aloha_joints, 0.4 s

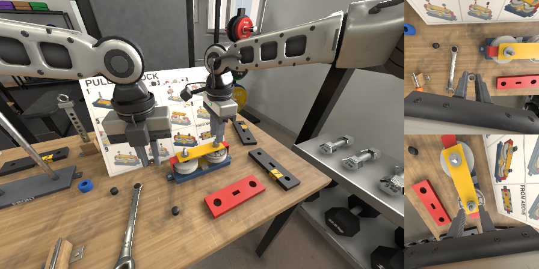R joints 119 12 -119 77 -56 77 124, 491 -46 117, 0 0 -100, 94 34 0, 30. L joints 125 36 -110 115 116 -80 81, 369 115 134, 0 -1 -100, 17 -99 1, 16. Torso joints 229. Base. Head 0 36. Camera 128 0 379, 81 0 -58, -1 -100 0
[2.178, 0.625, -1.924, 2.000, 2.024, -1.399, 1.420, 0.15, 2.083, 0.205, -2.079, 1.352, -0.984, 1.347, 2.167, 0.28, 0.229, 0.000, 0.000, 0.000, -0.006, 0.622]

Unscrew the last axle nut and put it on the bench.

[2.012, 0.663, -2.014, 2.096, 1.796, -1.270, 1.078, 0.00, 2.051, 0.206, -2.098, 1.379, -1.010, 1.297, 2.181, 0.28, 0.230, 0.000, 0.000, 0.000, -0.004, 0.621]
